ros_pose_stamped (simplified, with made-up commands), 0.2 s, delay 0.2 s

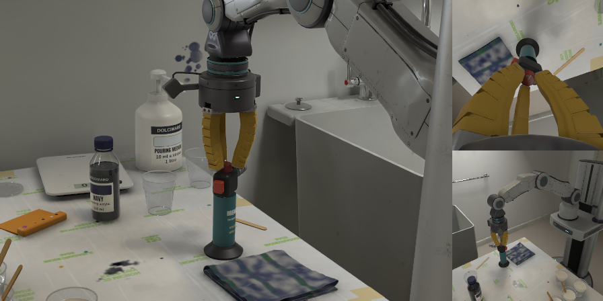R 620 22 154, 0 0 -100, 99 -11 0, 17. Camera -402 509 555, 86 -41 -32, -42 -91 2
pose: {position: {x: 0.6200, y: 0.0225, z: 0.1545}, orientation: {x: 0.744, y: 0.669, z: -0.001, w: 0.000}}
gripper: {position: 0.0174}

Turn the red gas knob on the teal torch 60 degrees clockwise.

pose: {position: {x: 0.6192, y: 0.0220, z: 0.1444}, orientation: {x: 0.850, y: 0.527, z: -0.002, w: -0.001}}
gripper: {position: 0.0012}
